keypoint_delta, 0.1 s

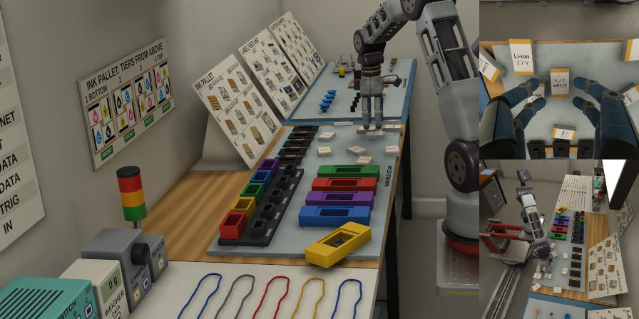R 346 644 2061, 0 100 0, -26 0 -97, 52, tips 18 -38 147, 18 30 147, -18 30 147, -18 -31 147. Base. Camera 1506, -4 33 94, 99 11 0

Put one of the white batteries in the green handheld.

R500503499497500491503501510t500506500i500497500m500497500r500503500
